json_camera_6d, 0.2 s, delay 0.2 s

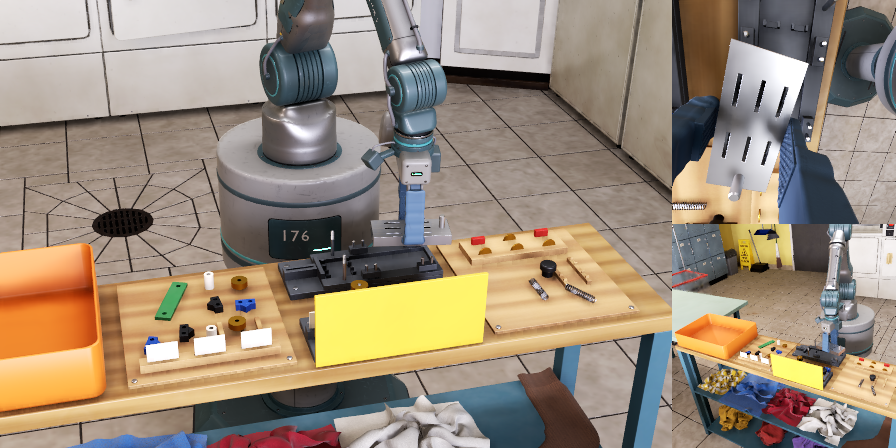R 123 -8 1726, -1 83 56, -6 -56 83, 58. Base. Camera 1725, 0 -87 -48
{"arm": {"position": [0.123, -0.008, 1.726], "rotation": [-0.998, 0.025, -0.050, -0.055, -0.555, 0.830], "gripper": 0.058}, "base": [0.000, 0.000, 0.000]}

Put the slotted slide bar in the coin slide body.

{"arm": {"position": [0.091, 0.016, 1.760], "rotation": [-0.971, 0.105, -0.215, -0.237, -0.545, 0.805], "gripper": 0.048}, "base": [0.000, 0.000, 0.000]}
